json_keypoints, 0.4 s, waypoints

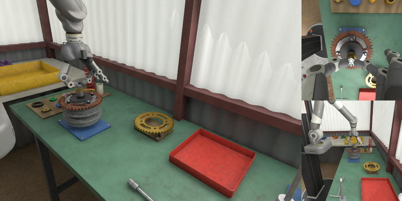R 434 169 933, -1 0 -100, 100 10 -1, 11, tips 0 -20 158, 30 102 173, 0 15 160, -30 110 169. Base. Camera 140 -581 1243, 61 66 -44, 75 -66 5
{"arm": {"points": [434.9, 169.9, 1053.2, 418.5, 167.9, 933.4, 449.6, 171.0, 933.1], "thumb": [0.0, -19.7, 158.2], "index": [30.3, 101.5, 172.8], "middle": [0.0, 14.9, 160.3], "ring": [-30.3, 109.7, 169.1]}, "base": [0.0, 0.0, 0.000]}

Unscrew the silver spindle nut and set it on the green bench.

{"arm": {"points": [432.9, 171.2, 1053.3, 426.8, 162.5, 933.4, 439.2, 178.3, 933.3], "thumb": [0.0, -10.6, 154.1], "index": [30.3, 95.5, 175.6], "middle": [0.0, 0.0, 151.3], "ring": [-30.3, 107.8, 170.0]}, "base": [-0.3, 0.0, 0.000]}
